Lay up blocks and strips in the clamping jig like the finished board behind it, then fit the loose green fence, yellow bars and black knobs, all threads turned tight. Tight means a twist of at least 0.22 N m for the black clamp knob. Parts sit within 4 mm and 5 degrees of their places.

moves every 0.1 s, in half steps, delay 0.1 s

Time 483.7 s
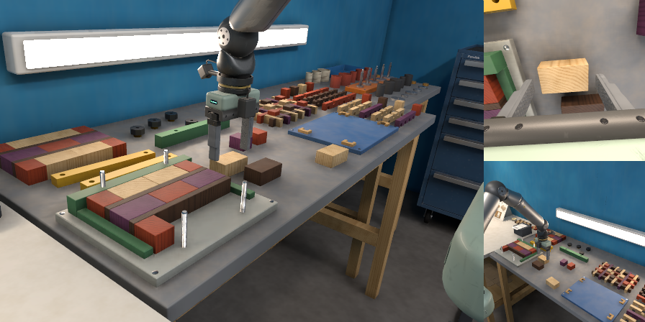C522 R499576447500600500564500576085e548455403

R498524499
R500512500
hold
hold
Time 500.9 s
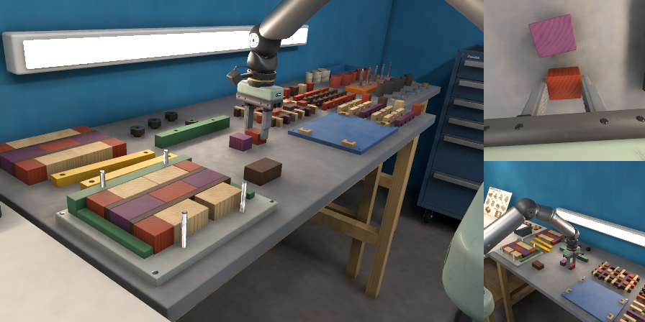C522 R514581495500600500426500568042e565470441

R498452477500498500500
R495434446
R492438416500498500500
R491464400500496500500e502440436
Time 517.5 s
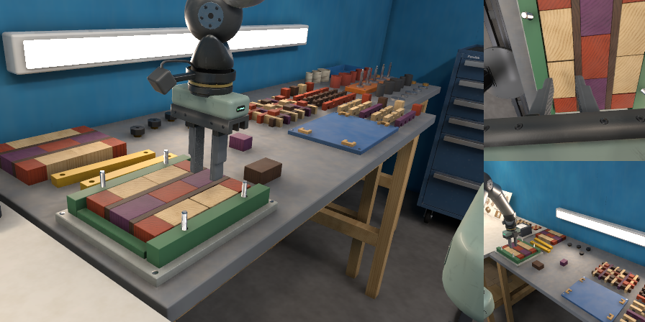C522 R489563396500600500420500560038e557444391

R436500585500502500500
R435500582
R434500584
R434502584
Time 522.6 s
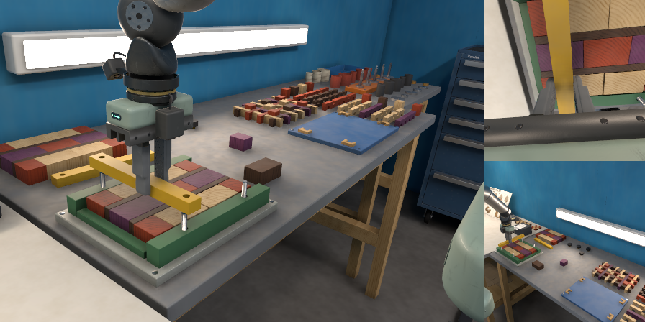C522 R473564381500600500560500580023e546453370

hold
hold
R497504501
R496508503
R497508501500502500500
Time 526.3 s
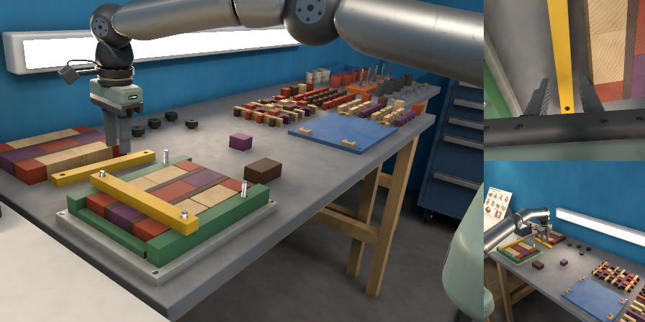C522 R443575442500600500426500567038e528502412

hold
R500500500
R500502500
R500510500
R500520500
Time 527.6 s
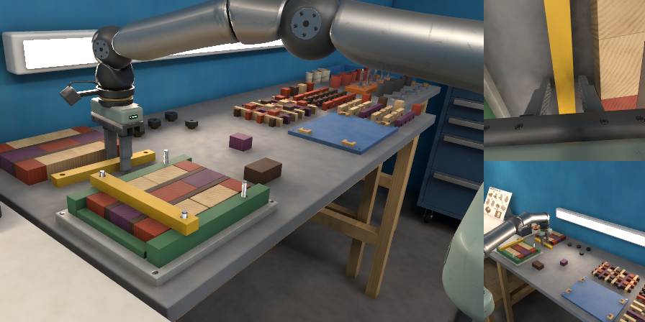C522 R443584442500600500426500567038e527507412

hold
R501500498500500500462
hold
hold
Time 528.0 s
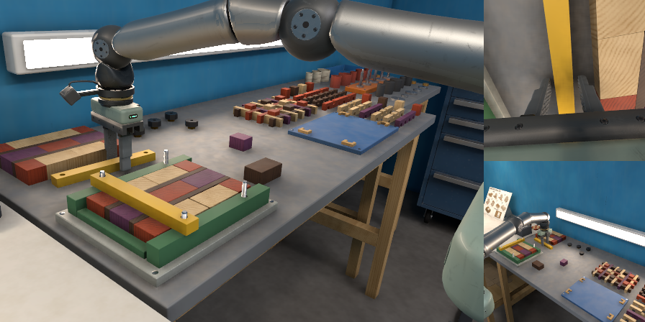C522 R443584442500600500426500567024e527507412

hold
R500498500
R500486500500502500500
R506468496500506500500
R523440485500520500500
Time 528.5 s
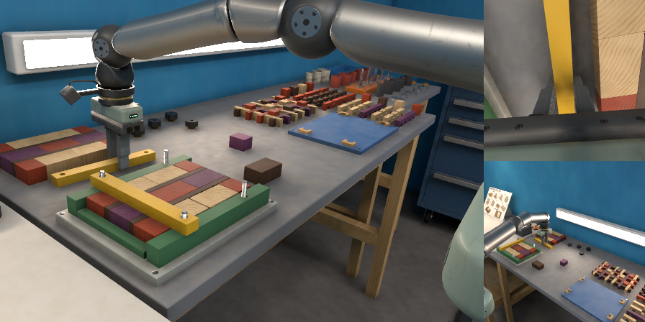C522 R443583442500600500426500568023e527506412

R543420472500536500500
R563424458500552500500
R580442446500566500500e550360453
R590464439498576499500
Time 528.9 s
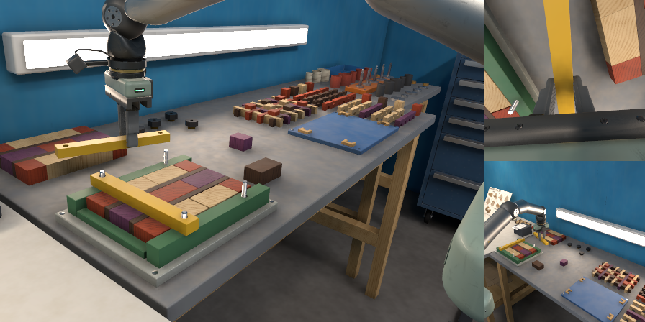C522 R452568436499600500447499585023e534480409

R597484434498580499500
R600496433499582497500
R600500433499582497500
R593502437499578497500
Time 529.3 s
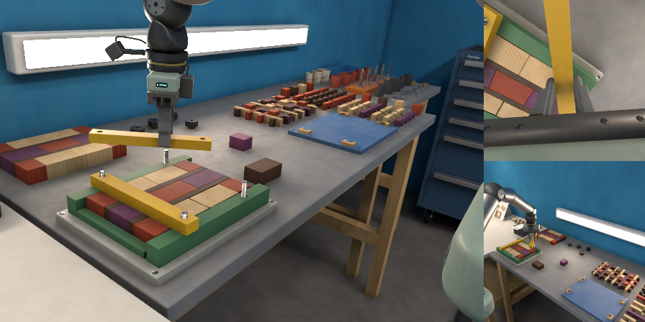C522 R473563422499600500504500600023e546456396

R586502442498574499500
R566506457498556499500
R539510475499532497500
R515510487499514497500
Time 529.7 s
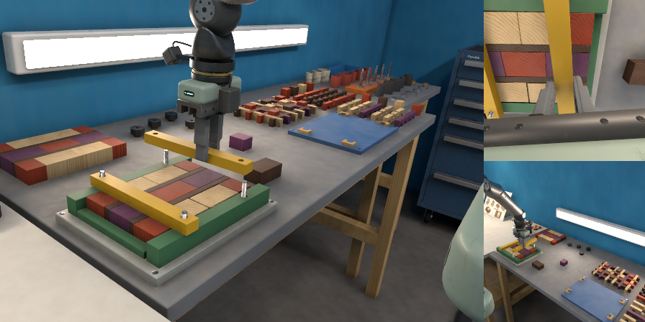C522 R491563410499600500555500584023e555445385

R504504495500504500500
hold
R500500500500500500500
hold
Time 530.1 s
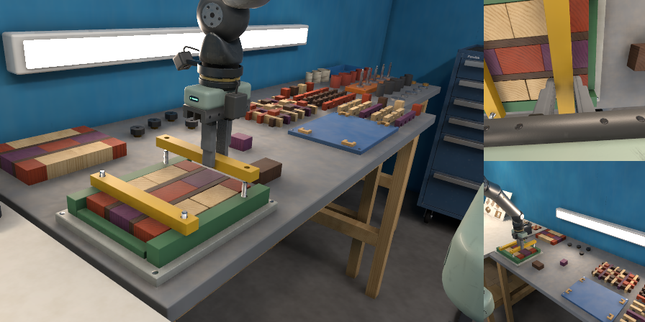C522 R493564408500600500560500580023e555444384

R500504500
R497508501
R497508501
R498508499
R500510500
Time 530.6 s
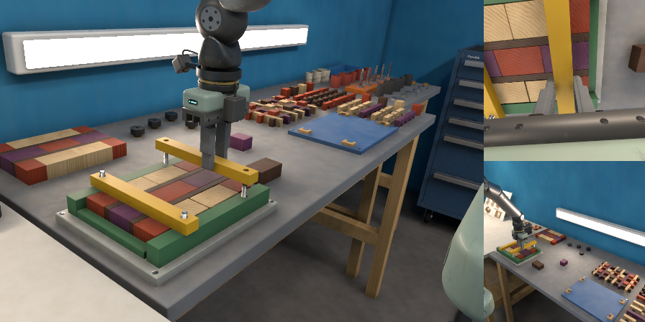C522 R493566408500600500560500580023e554445384

R500514500
R500520500
R500524500
R500522500
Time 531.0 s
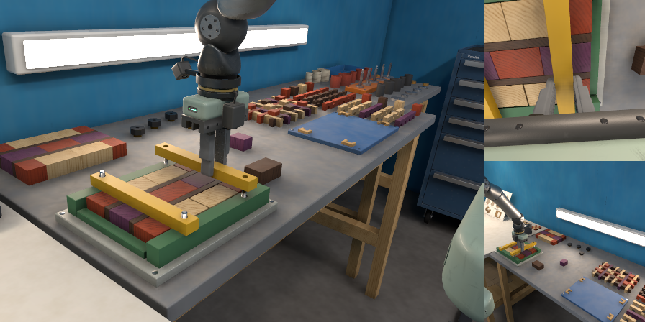C522 R493569408500600500560500580023e553447385

R500516500
R500508500
hold
hold
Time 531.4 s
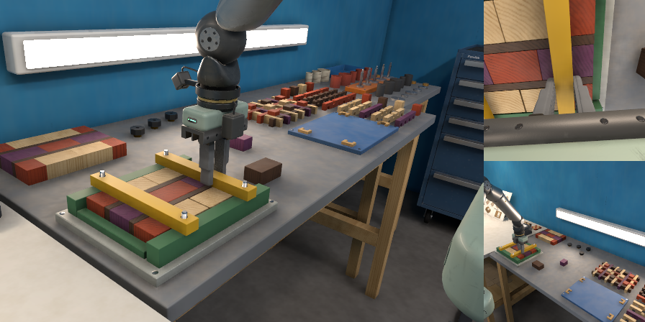C522 R493572408500600500560500580023e551448385

R502502501501500498510
R502502501501500498509
hold
hold
R498496499500500500515
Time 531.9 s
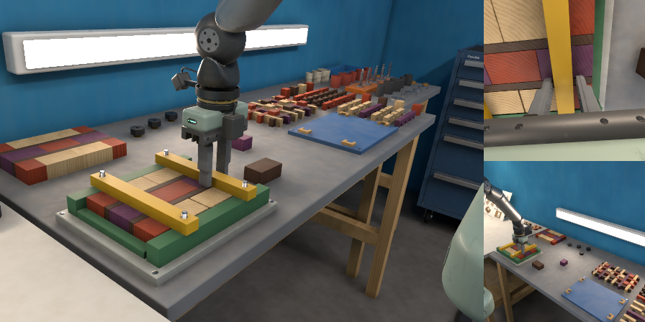C522 R493573408501600500560499580032e551448385

R498482499
R500470504
R498466517
R491472536501498503500
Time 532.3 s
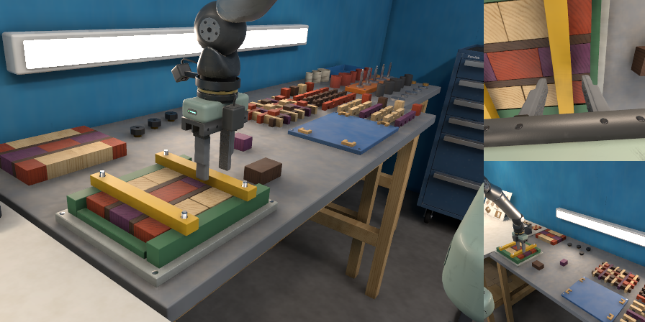C522 R493568409500600500560499580047e552447384

R486484564504498506500
R482496587504496506500
R480500599504496506500
R478500603505496509500
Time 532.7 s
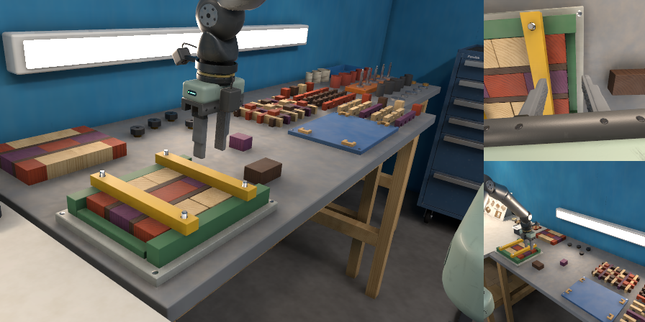C522 R489565424497600502558500581047e553447390

R478500603505496509500
R480500604505498507500
R479500601505498507500
R479500601505496509500
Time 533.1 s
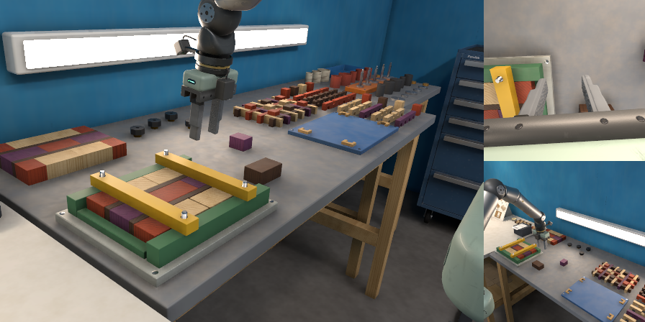C522 R485565447491599506557501582047e551452402

R479500601505496509500
R481500602507496508500e490536548
R478498603507496508500e490540548
R478500603505496509500
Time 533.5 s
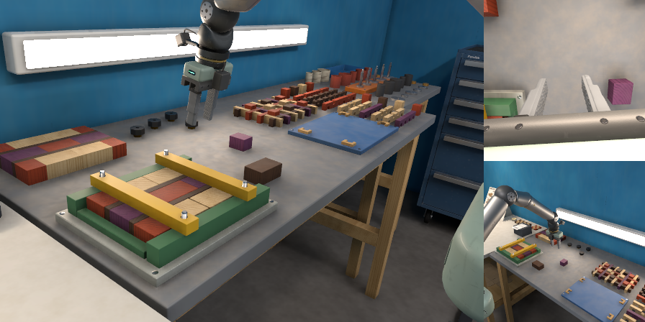C522 R480565470485598509554500584047e549460414

R480500604505498509500
R479500601505498507500
R477500600505496507500
R479502601507496508500
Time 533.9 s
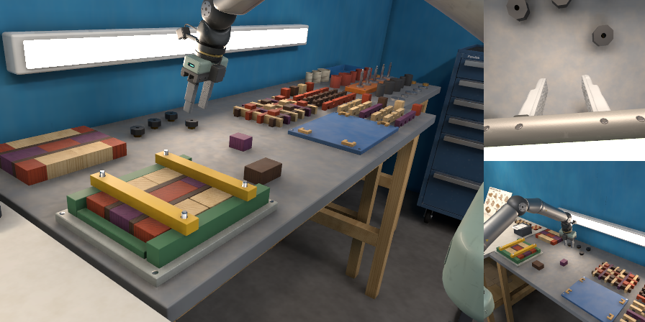C522 R475565493479597512552501586047e548471426

R482506596506498510500
R484518579505498507500
R490536553503498504500
R492544525
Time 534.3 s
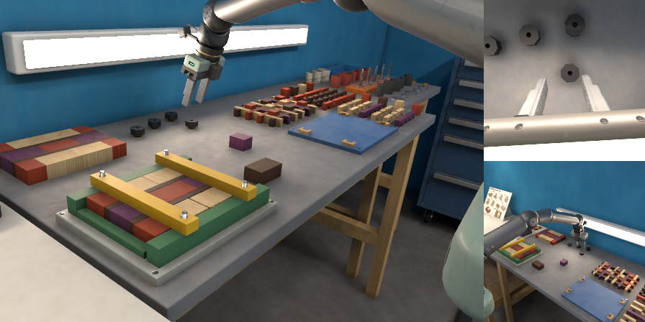C522 R472568512474595515550500587047e548489438

R496534509501500503500
R499520502
hold
hold
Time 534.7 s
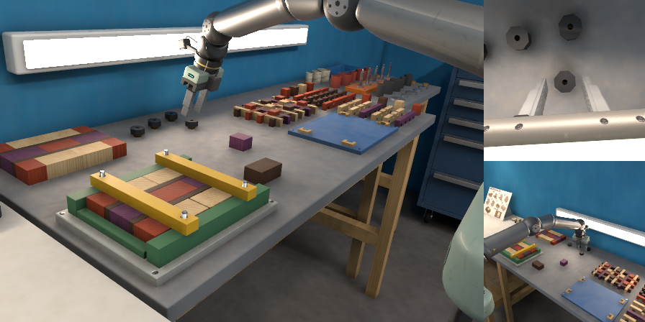C522 R471575514473595515549500587047e548498441

hold
hold
R500510500
R500522500
R500532500
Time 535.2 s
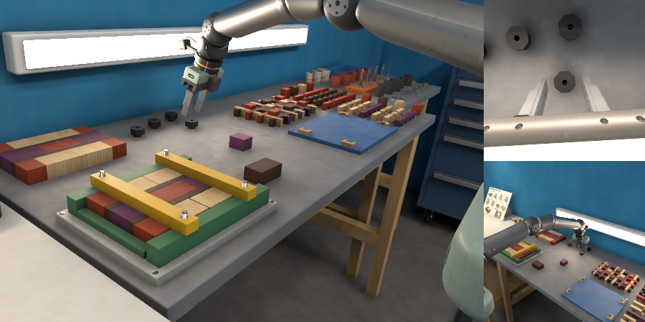C522 R471575514473595515550500587047e548498441

R500534500
R500526500
R500514500
R500506500
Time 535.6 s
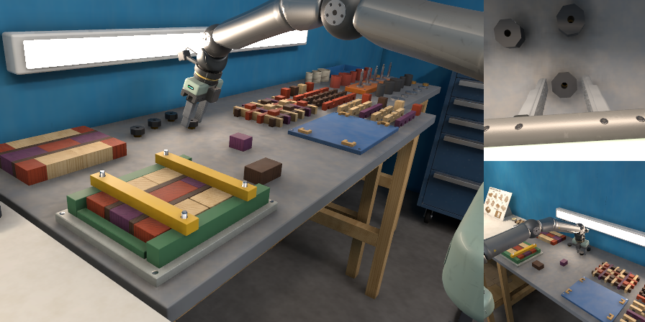C522 R471582514473595515550500587047e547502442

R500504500501500498500
hold
hold
R500500500500500500460
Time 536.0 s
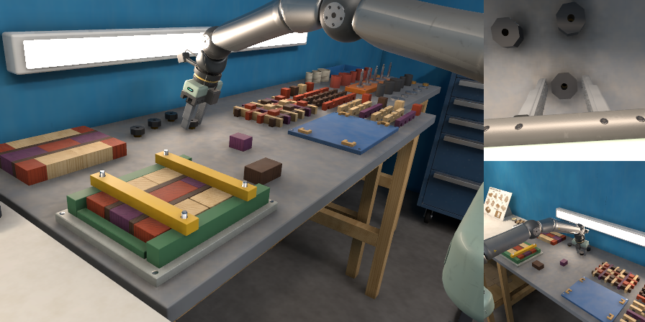C522 R471583514474595516549500587047e547503442

R500500500500500500460
R500500500500500500467
hold
R500498500
R499484497
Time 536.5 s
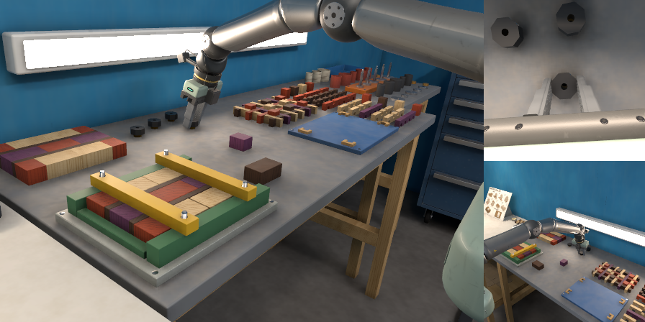C522 R471583514474595516550500587032e547503442

R500466491500496500500
R502438468500482500500
R503418439500464500500
R505420409500446500500
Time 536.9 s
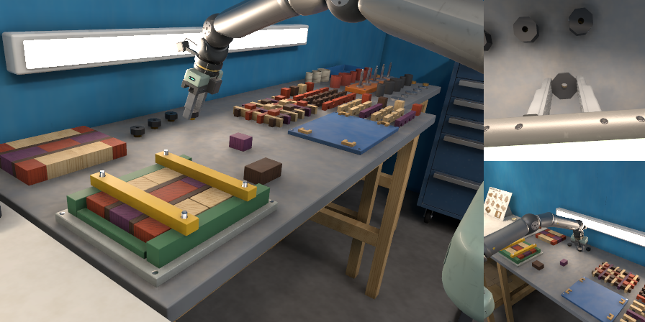C522 R472573509472595513541499591032e548494440

R508444388498434499500
R509468377498428499500
R510488376498426499500
R510500376498426499500
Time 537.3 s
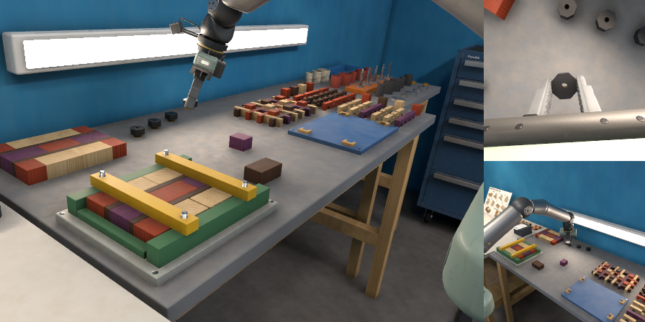C522 R473562484469595498491499600032e555471434

R510502376500426500500
R513500375500426500500
R513500375498426499500
R513500377499426497500
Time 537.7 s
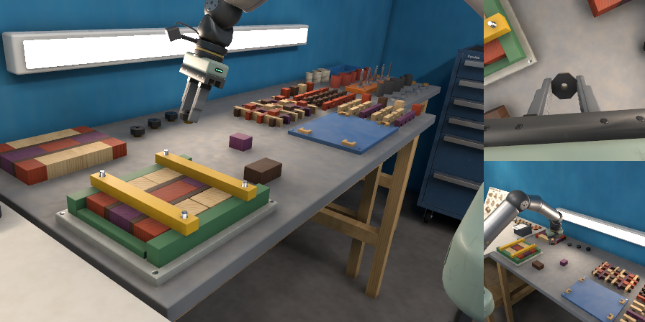C522 R476562456475595482439499579032e560462431

R513500377501426498500e494484475
R513500377500426500500e491486473
R514500380498428499500
R514502382498428499500
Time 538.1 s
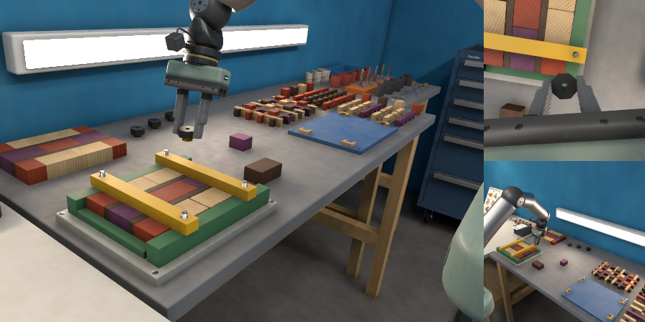C522 R479562429489595472406499533032e560458426

R514502380498426499500
R516500381500426500500
R514500385500428500500
R513500384500428500500
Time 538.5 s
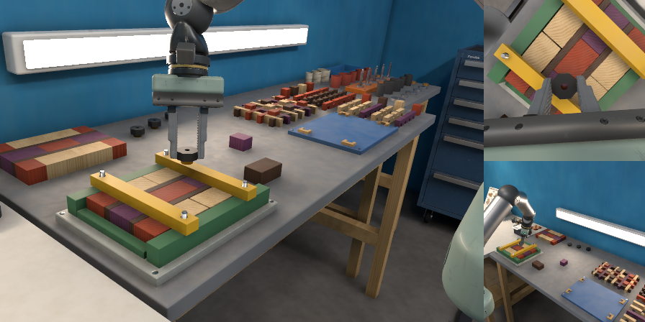C522 R482562403506595470403499477032e556458420

R514500386501428498500
R513500393501432498500
R511500405498440499500
R508506435498458499500
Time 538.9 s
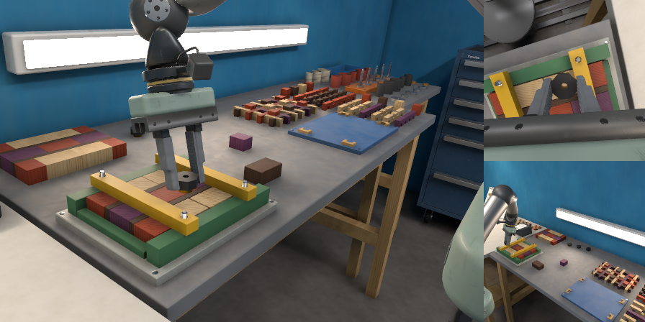C522 R485562378521595478428500430032e548459411

R505510462500478500500
R502508483500492500500
hold
hold
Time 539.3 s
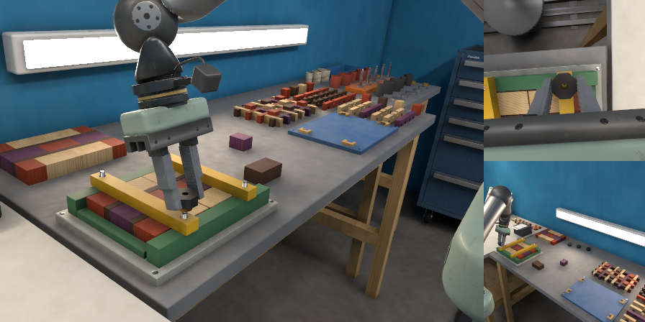C522 R486564370525595482440500420032e545461407

R501498503500500500500
hold
R499504502
R498508504
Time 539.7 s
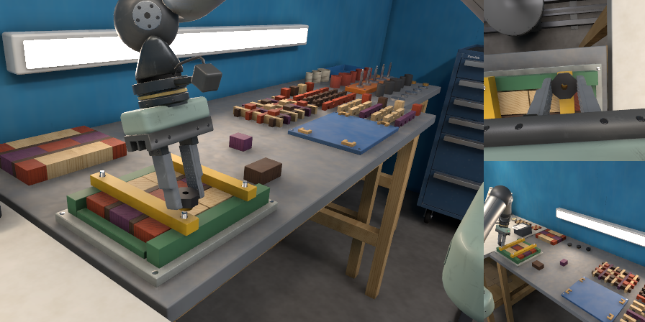C522 R486563371525595482440500420032e545461407

R499508502499500502500
R500506500
R500506500
R500508500500502500500
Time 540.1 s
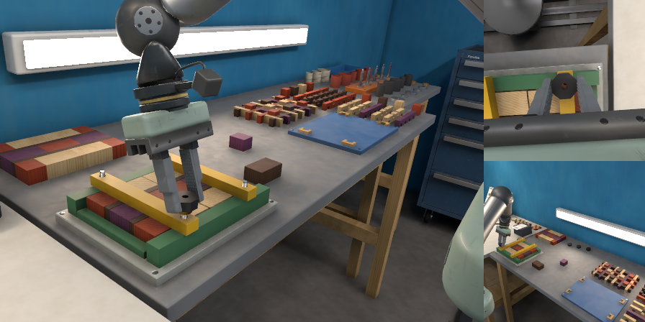C522 R486565371524595481440499420032e544462407

R499506502500516500500
R499502502503536499500
R499502502501564498500
R499502502500586500500
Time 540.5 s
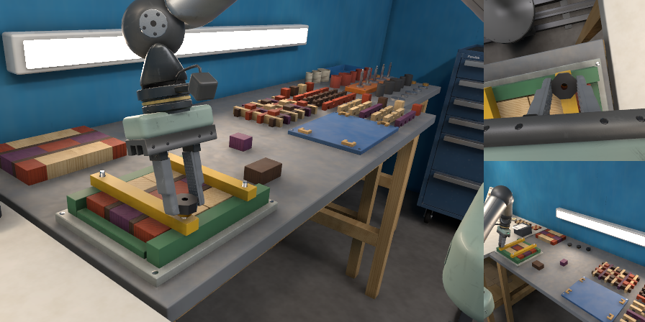C522 R486566371520595477426499433032e545461408

R499502502501600498500
R499502502501606498500e535454475
R499502502501608498500
R499502502501602498500
